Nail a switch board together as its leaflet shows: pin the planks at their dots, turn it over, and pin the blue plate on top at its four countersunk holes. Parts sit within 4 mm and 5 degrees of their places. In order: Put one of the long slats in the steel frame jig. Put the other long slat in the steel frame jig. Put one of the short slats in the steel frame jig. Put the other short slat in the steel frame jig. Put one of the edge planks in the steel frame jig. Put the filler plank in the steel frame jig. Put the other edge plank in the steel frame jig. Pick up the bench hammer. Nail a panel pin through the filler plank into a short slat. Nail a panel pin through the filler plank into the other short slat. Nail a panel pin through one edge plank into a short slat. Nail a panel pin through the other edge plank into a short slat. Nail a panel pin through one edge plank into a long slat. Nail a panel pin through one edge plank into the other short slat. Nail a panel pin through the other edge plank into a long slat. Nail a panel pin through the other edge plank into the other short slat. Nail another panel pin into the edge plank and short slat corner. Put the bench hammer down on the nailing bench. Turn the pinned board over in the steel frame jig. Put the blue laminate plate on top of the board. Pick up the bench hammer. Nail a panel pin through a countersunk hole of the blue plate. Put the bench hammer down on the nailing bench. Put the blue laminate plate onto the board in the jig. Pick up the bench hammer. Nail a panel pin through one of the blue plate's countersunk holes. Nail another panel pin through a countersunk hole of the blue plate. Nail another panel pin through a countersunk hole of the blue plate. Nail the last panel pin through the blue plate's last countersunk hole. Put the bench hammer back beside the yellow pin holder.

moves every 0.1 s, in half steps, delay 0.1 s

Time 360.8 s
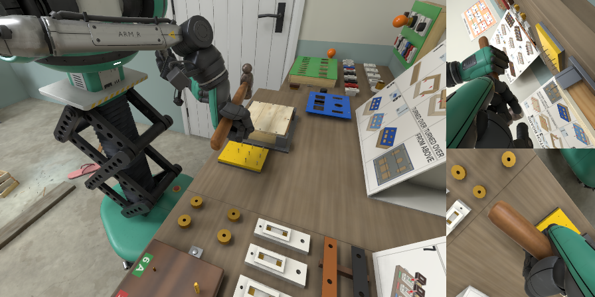C539 R515573340586544475457590510000t515564595i520542563m505540562r490536561l482529560e417510305 L501568396599512494506500600006t518468606i518438607m506456574r490460566l478460559e435579502

R499364522543500486500m500500502r500503496e444460473
R497440507516500494500i501499500e477482488
R492624483464498513500m500497502r499502494e561540535
R495564496490500509500i500499499m501497502r499501493
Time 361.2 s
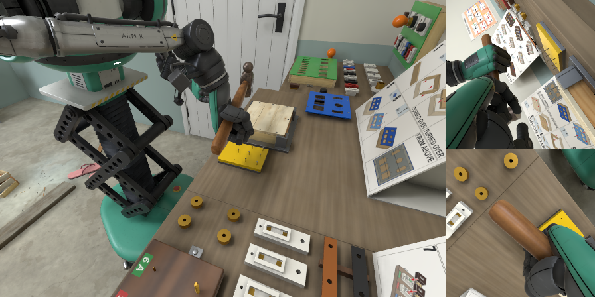C539 R514573340586544474457590510000t515564595i521542564m505541563r491537561l483529560e418509305 L500568396599512494506500600006t518468606i518438607m506456574r490460566l478460559e435579502

R506370520543500486500m501496502r498501492
R500444504514500493500m501496501r498501492
R492624483462498512500i500501500m500499502r500501497e561538535
R493560495488500508500m500499502r500503496
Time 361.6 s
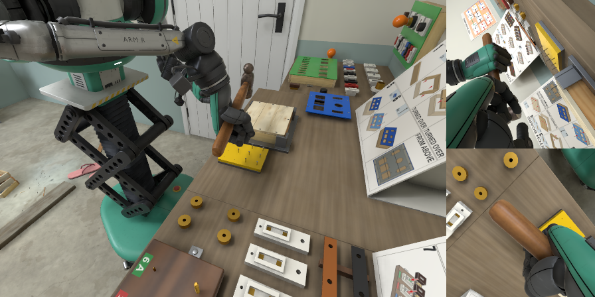C539 R514574340586544475457590511000t515564595i521542564m505540562r490536561l482528559e418510305 L501568396599512494506500600006t518468606i518438607m506456574r490460566l478460559e435579502

R506368520543500486500m500498502
R501446507515500496500i499500499
R494624484461498514500m501496502r499502494e565540537
R493560495488500508500i499499498m501496501r499501493e527514514
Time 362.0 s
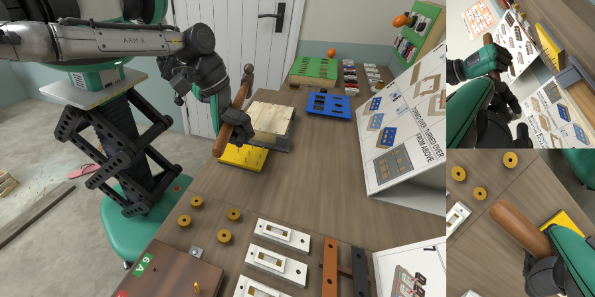C539 R514574340586545475457589511000t515564595i520542564m505541563r491537561l483529559e418510305 L501568396599512494506500600006t518468606i518438607m506456574r490460566l478460559e435579502

R505368519541500485500i501500500m500499501r500501497e443460471
R500444504514500493500i501499500r499502495e481480489
R492626483462498512500i502500500m500498502e561542535
R495560496488500508500m501497502r499501494e523518512
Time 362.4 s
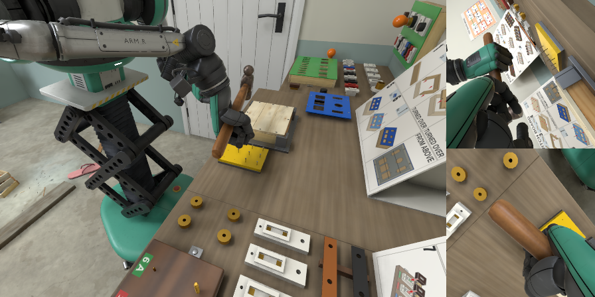C539 R514575340586544474457590511000t515564595i521542564m505541562r490537561l483529559e418510305 L501568396599512494506500600006t518468606i518438607m506456574r490460566l478460559e435579502

R506368522543500486500m501496502r499501493e444464473
R501444507516500494500i500499499r499501492e481482489
R492624483462498512500i499499498m501496501e561542535
R493562495488498508500i499500500m500500502r500503497e525520513
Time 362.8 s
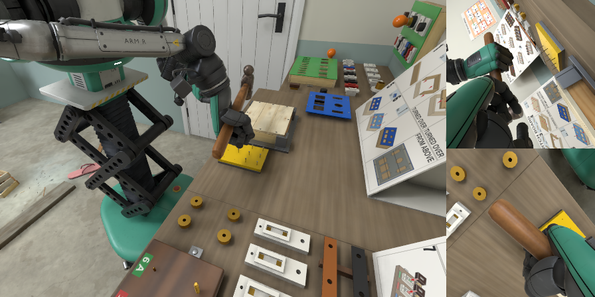C539 R514575340586544475457590511000t515564595i521542564m505540562r490536561l482528559e418509305 L501568396599512494506500600006t518468606i518438607m506456574r490460566l478460559e435579502

R505350524548500484500i498500500m500499502l502501499e437460470
R500330524i499500499
R501444513518498493500i499500499m500497502r499502495
R539518515502496501500i500500499m501496502r499502494
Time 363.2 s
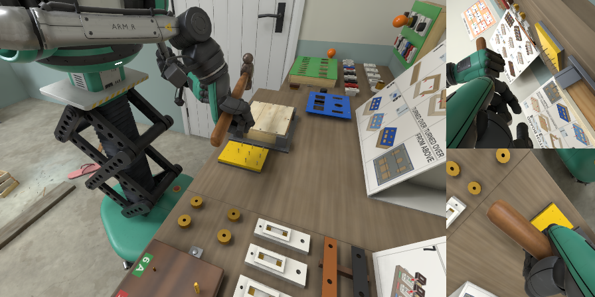C539 R514562342588543481461589523000t515564595i520542564m505541563r491537562l483529559e415508304 L501568396599512494506500600006t518468606i518438607m506456574r490460566l478460559e435579502

R591502531510496498500i501500499m501496501r499501493
R610484544517496496500
R599482543517494496500
R574484535515494496500
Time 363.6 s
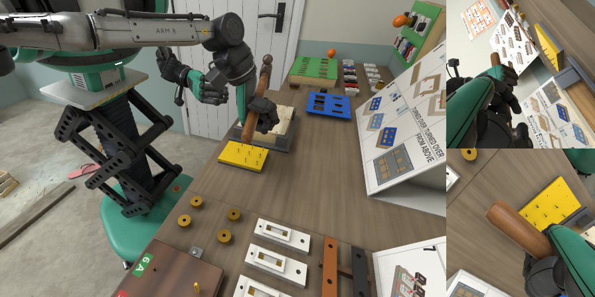C539 R532564348589543484462589525000t515564595i520542563m505541562r490537561l482529559e426510310 L502569396599513494506500600006t518468606i518438607m506456574r490460566l478460559e435579502

R552484525512496497500
R527490514
hold
R498498499506500501500
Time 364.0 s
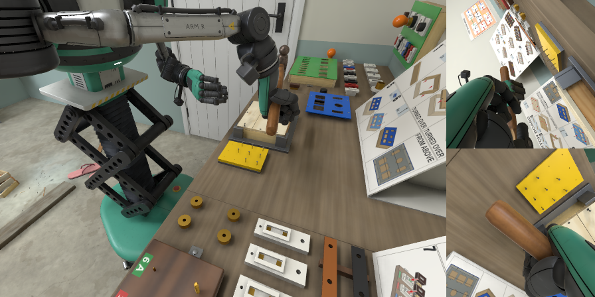C539 R541562353590542488463589528000t515564595i520542563m505541562r490537561l482529559e435511317 L501568396599513494506500600006t518468606i518438607m506456574r490460566l478460559e435579502

hold
hold
R467502490500502500500
R433510477496504500500e458488466
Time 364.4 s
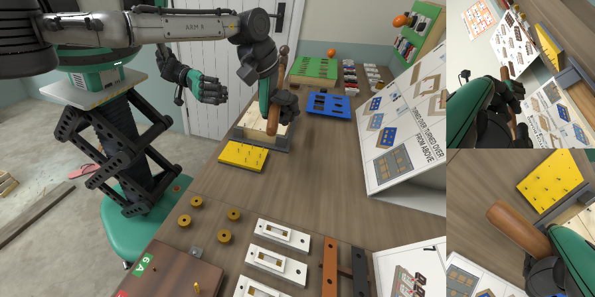C539 R541562353590541488463589528000t515564595i520542563m505541562r490537561l482529559e435511317 L501568396599513494506500600006t518468606i518438607m506456574r490460566l478460559e435579502

R405514467491506500500e436488452
R398514464489506500500
R406516470490506502500
R427504477495506502500
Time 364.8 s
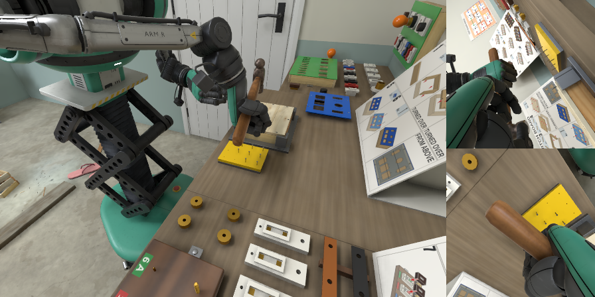C539 R522565346590539481465591520000t515564595i520542563m505541562r490537561l482529559e424510309 L501569396599513494506500600006t518468606i518438607m506456574r490460566l478460559e435579502

R459474495507504499500
R485470504512502499500
R498586475478500510500
R496696444445500522500e571554538
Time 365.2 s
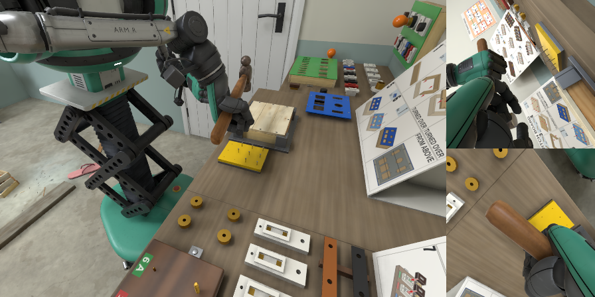C539 R515563344590538479466592520000t515564595i520542563m505541562r490537561l482529559e416509304 L501568396599512494506500600006t518468606i518438607m506456574r490460566l478460559e435579502

R495570482485500509500i500499500m500499502r500502497
R504368537542500488500m500498502r500503496
R498442514515500496500
R492620468464498513500m500496502r499502494e554538532
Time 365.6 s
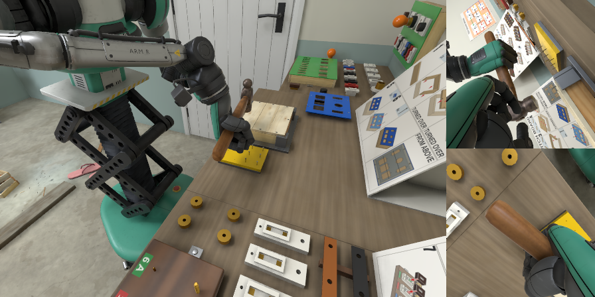C539 R516567343589539477464592517000t515564595i520542564m505541563r491537561l483529560e418511306 L502569396599513494506500600006t518468606i518438607m506456574r490460566l478460559e435579502

R495562487488500508500i501500499r499501493
R508372536541500485500m501496501r498501492
R501446513513500495500m500500501r500501497
R490620467461498514500i499500500r500502496e551538529
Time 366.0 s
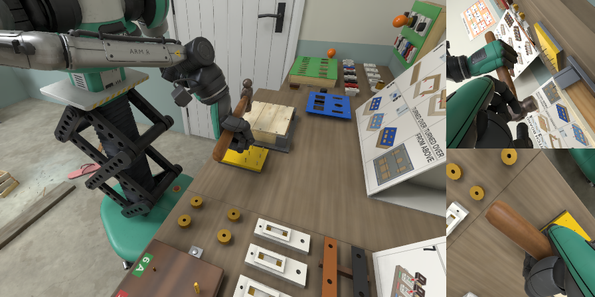C539 R516567343589539477465592518000t515564595i521542564m505540562r490537561l482529559e418511306 L502569396599513494506500600006t518468606i518438607m506456574r490460566l478460559e435579502

R493560486488500508500m501499502r500502495e523514512
R508372536541500485500i499500499m501497502r499502494
R503444512516500494500m501496502r499501493
R490620467463498514500m501496501r498501492
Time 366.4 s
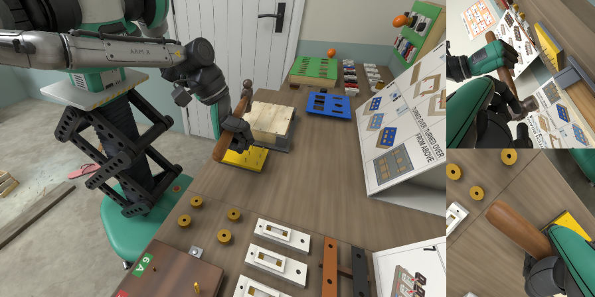C539 R516568343589538477465592517000t515564595i520542564m505541562r490537561l483529559e419511306 L502569396599513494506500600006t518468606i518438607m506456574r490460566l478460559e435579502

R492560488488500508500i501500499m501496501r498501492e519518511
R507372538541500485500i501500500m500499502r500502497e459458480
R503444512513500495500r500503497e486478492
R491622466461498514500i501499500m500498502e554542532
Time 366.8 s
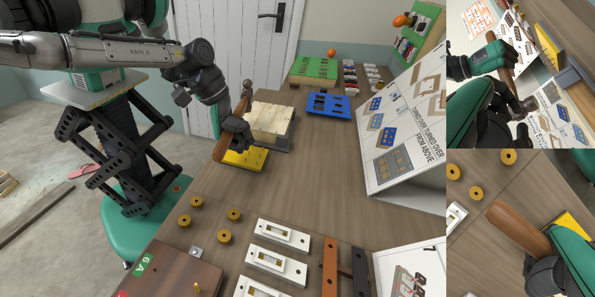C539 R516568343589539477465592518000t515564595i521542564m505541562r490537561l482529559e419511306 L502569396599513494506500600006t518468606i518438607m506456574r490460566l478460559e435579502

R492560488488498508500m500497502r500502496
R506372537541500485500i501499499m500496502r500502494
R501446513516500494500i500499498m501496501r499501493
R493620466463498514500i499500500m500499501r499500497e551536529
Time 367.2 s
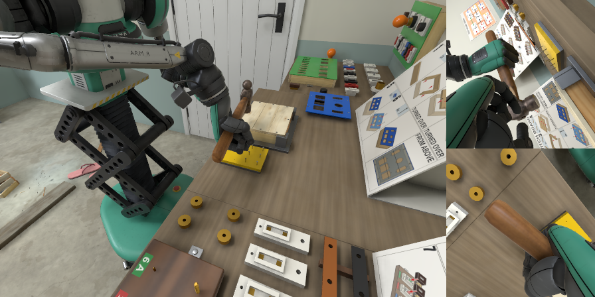C539 R516568343589539477465592517000t515564595i521542564m505541563r491538561l483529559e419511306 L502569396599513494506500600006t518468606i518438607m506456574r490460566l478460559e435579502

R495560487488500508500r499502495
R508372536541500485500i499501499m501498502r499502495
R503446514514500493500r499501493
R490620467461498514500m501496501r499501492e554538532
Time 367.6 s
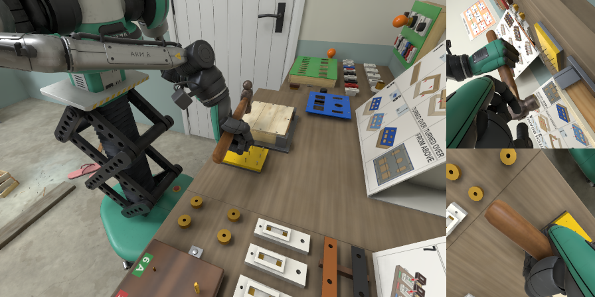C539 R516568343589539477465592518000t515564595i520542564m505541563r490537561l482529559e419511306 L502569396599513494506500600006t518468606i518438607m506456574r490460566l478460559e435579502

R492560488488498508500m501496501r498501492e521514511
R506370535541500485500i501499498l502501499e457458479
R503446512513500495500i501499500m500500501r500503497e484482491
R493620466461498514500m500499502e552542531
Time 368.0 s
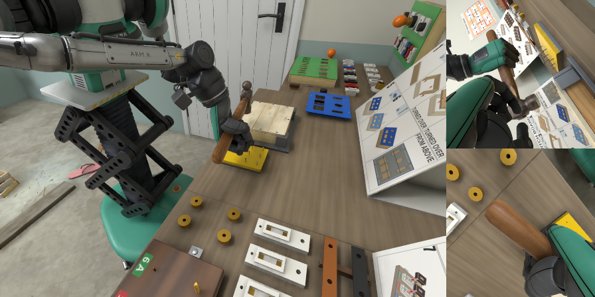C539 R516569343589539477465592518000t515564595i520542563m505541562r490536560l482529559e419511306 L502569396599513494506500600006t518468606i518438607m506456574r490460566l478460559e435579502

R492562488488498508500i501499500m500498502r501504498e519520511
R506372537543500486500m500496502r501503496
R501444513516500494500i501499499r500502494
R493618466461498514500i500500499m501496501r499501492
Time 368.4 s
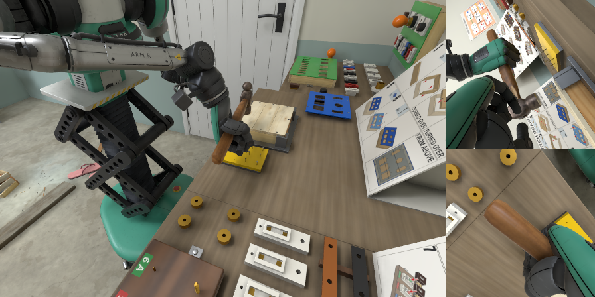C539 R516569343589539477465592518000t515564595i521542564m505541563r491538562l483530559e419511306 L502569396599513494506500600006t518468606i518438607m506456574r490460566l478460559e435579502

R494558489488498508500e521516511
R507372538541500485500i499500500m500500501r499500497e459458480
R503442514514500493500m500500501r498502496e489478495
R490618467461498514500i499500499m500498502r498502494e552540531
